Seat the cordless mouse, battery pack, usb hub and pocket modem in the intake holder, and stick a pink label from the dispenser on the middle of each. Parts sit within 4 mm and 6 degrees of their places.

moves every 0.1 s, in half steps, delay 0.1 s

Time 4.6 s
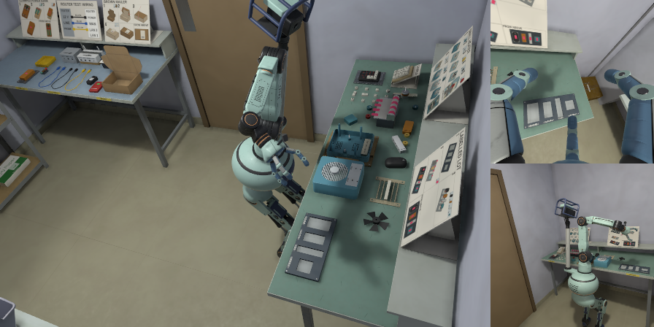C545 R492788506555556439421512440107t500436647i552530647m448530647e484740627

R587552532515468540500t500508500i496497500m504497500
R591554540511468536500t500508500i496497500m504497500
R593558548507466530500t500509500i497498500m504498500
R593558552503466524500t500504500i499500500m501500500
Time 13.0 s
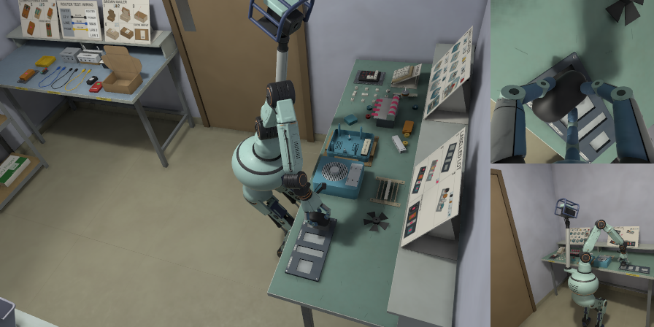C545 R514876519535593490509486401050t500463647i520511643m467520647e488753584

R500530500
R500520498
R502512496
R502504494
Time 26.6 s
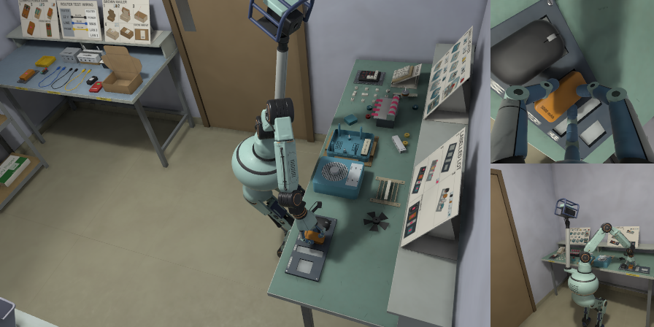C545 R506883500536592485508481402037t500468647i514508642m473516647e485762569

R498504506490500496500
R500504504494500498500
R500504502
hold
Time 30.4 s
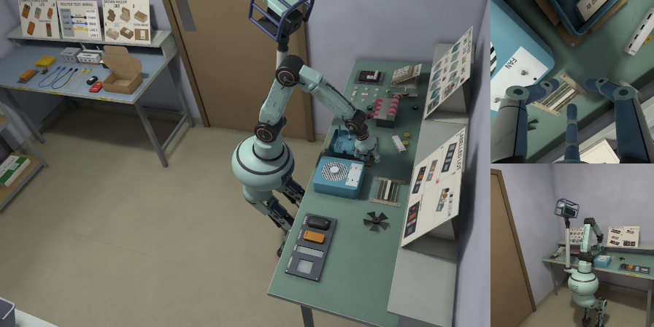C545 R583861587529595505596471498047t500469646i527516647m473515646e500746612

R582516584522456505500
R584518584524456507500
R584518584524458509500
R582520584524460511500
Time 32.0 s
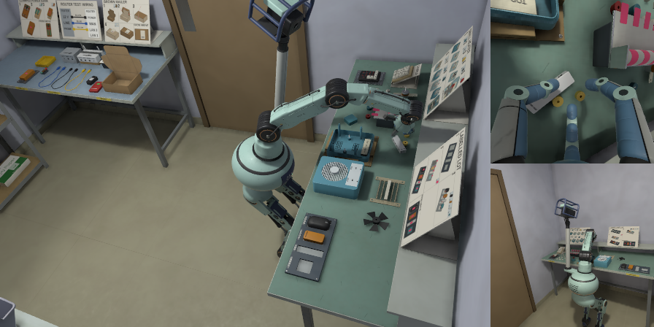C545 R624873634494588547580477555046t500469646i527516647m473515646e547785614

R498548510t500503500i496497499m504498499
R498546508t500501501i500500501m500500501
R498540506t500502499i496497499m504498499
R500528504t500504500i497498500m503498500
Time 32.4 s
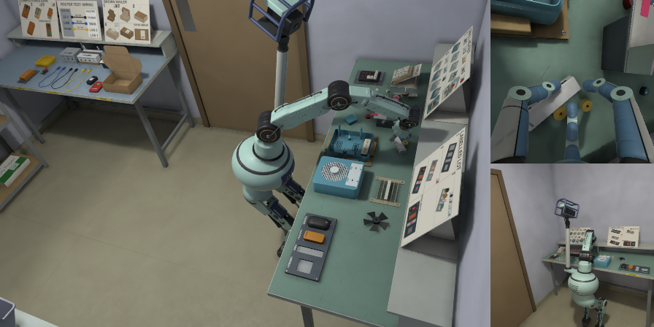C545 R623884636493588547580477555039t500472646i523513646m476514646e550790615

R500518502t500512500i490494500m510494500
Rt500508501
Rt500500499i498499499m503497499
Rt500502496i497498496m506492494
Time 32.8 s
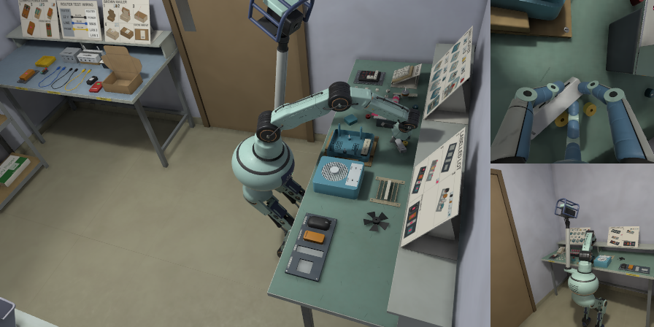C545 R623886636494588547580476555027t500478648i515509647m480514648e550791615

Rt500506495i494497494m510490492
Ri494497496m508491494
R500498500t500510497i494497498m509491496
R500492500i498499500m507490496
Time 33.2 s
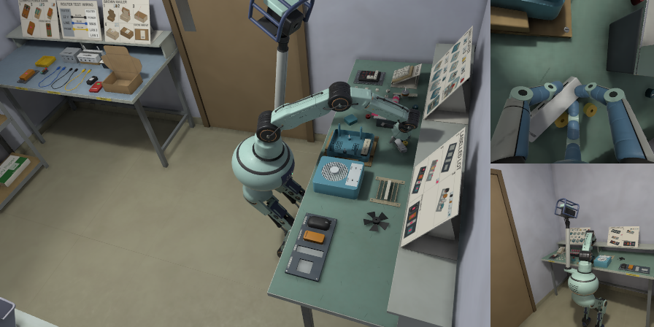C545 R623886636494588547580477555023t500476646i511506641m483513645e550791615

R500478500
R500466500m508489496
R500456500
R500454500i501500501m508488495
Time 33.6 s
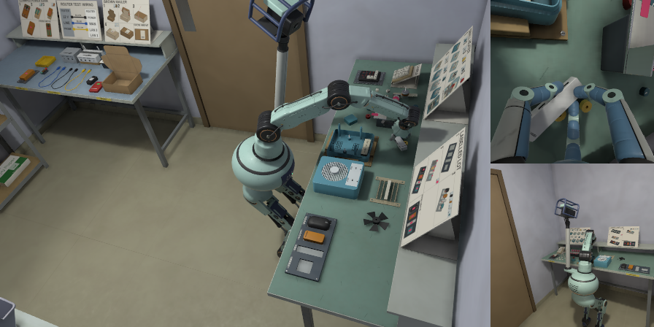C545 R623879636494588547580476555022t500476646i509506642m482513646e549787615

R500472500
Rm508487494
hold
R500500500
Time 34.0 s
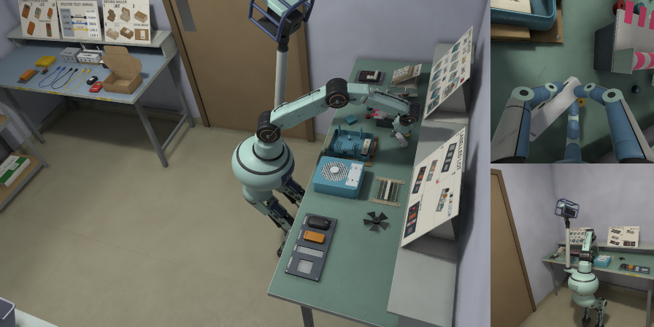C545 R623876636494588547580476555022t500476646i510506642m482513646e548786615

R496498496500502500500m507487495
R484492482498508498500
R469484461498516498500
R451476443496526498500
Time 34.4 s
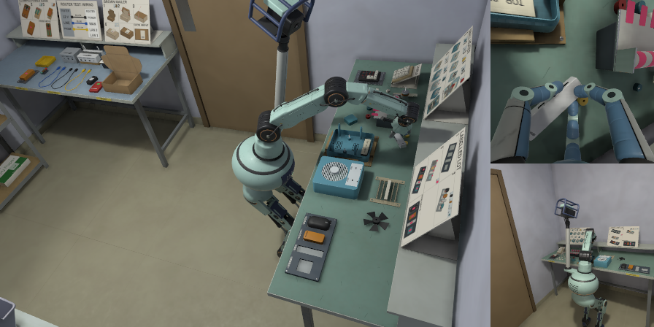C545 R621875633496589546582476552023t500476646i510506642m481512646e546783614

R440472427492532498500i500501500m507486494
R430472416490538498500i498499499m508487495
R426474412490540498500
R424476408488542498500
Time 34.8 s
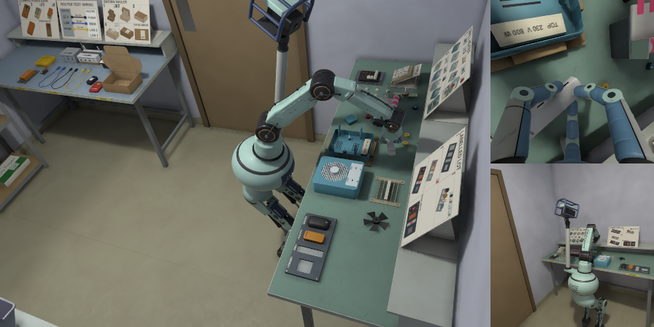C545 R608869617510591541592476530023t500476646i509506642m481512646e533768609

R424478408488542498500
R422480406488542498500
R422482406490542500500
R422484408492544502500
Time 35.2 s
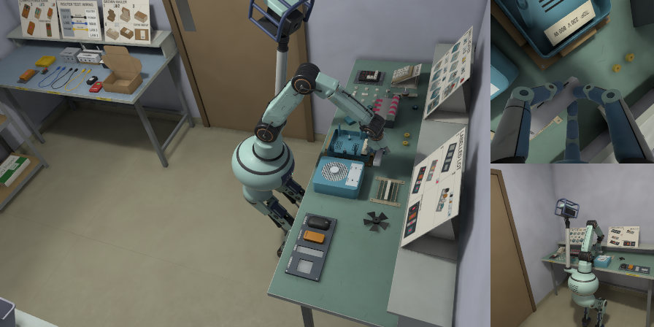C545 R592865596524593528597475502022t500476646i508505642m481512646e515755606

R422486406492544502500
R424488406494542502500
R424492404496542504500
R424494404498542504500
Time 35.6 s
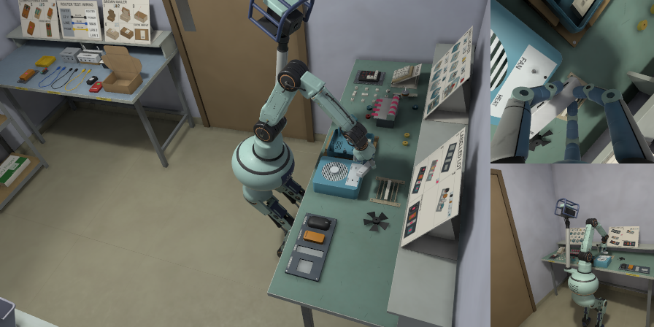C545 R575862575530594516593475472022t500476646i508505642m481512646e503749606

R424496404500542502500
R424496402502542502500
R424498402504542502500
R422502402506542500500
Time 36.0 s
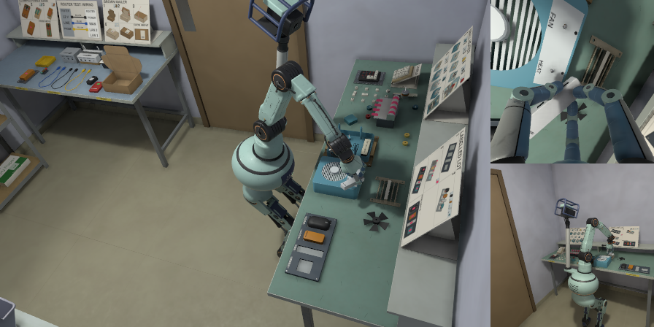C545 R559861554533594507579476444022t500476646i508505642m481512646e497747604

R424504402506540498500
R424506400508538498500
R424510400510538498500
R424514402508538496500
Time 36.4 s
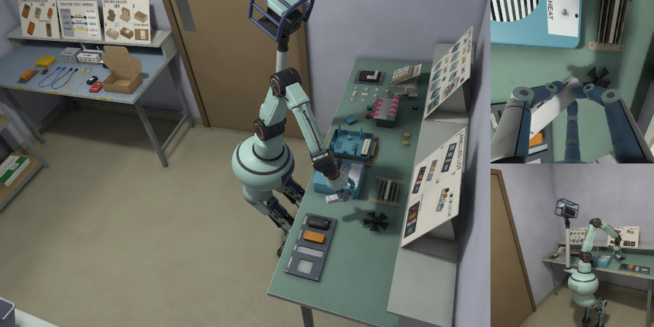C545 R542862533536593503559479422022t500476646i508505642m481512646e494749596

R422516402508538496500
R422518404508538494500
R424524404508536494500
R424530404508536496500
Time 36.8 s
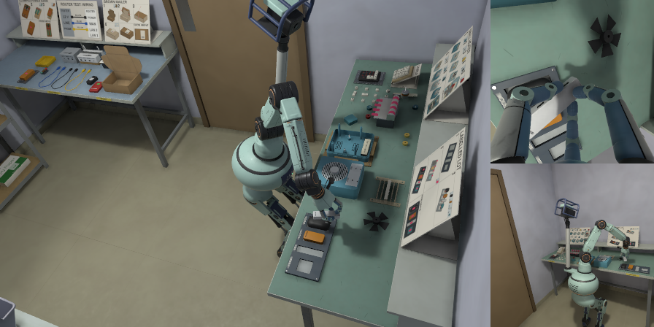C545 R523866509541591498531485406022t500476646i508505642m481512646e489756579

R428534406506534496500
R432538412504530496500
R438538422504526498500
R450536437502522498500
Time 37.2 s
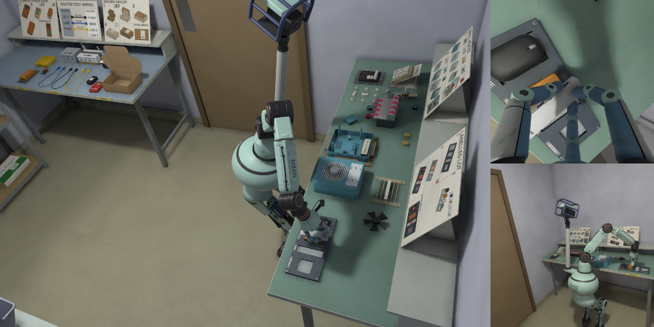C545 R510873492542591494510489401022t500476646i508505642m481512646e485763568

R463528453500516498500
R481516476
hold
hold
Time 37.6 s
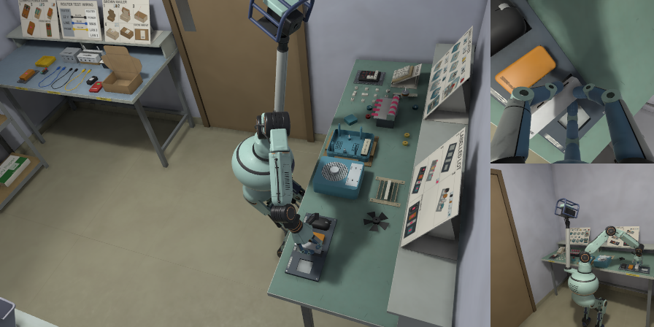C545 R503878483543590491501490401022t500476646i508505642m481512646e481771560

R502500500
R502502500500500502500
R504512498502496504500
R506524496502492508500
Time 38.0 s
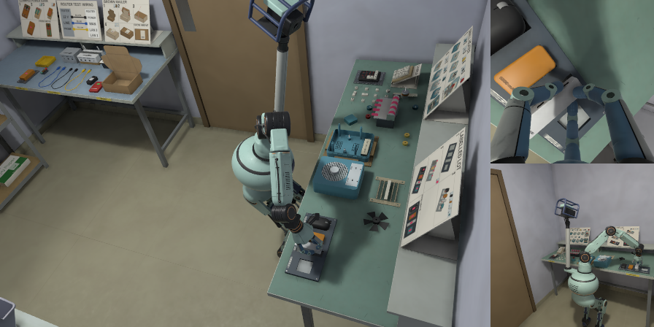C545 R503878483542590491501490401022t500476646i508505642m481512646e481771560

R504528496
R502522498
R500514498
R502508494
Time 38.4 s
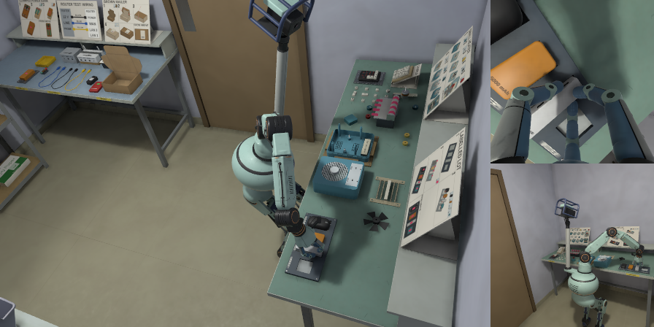C545 R504884483539592493505491401022t500476646i508505642m481512646e482774557

R502502494498500500500
R502500496494498500500
R500502502486498498500
R500504506482500498500
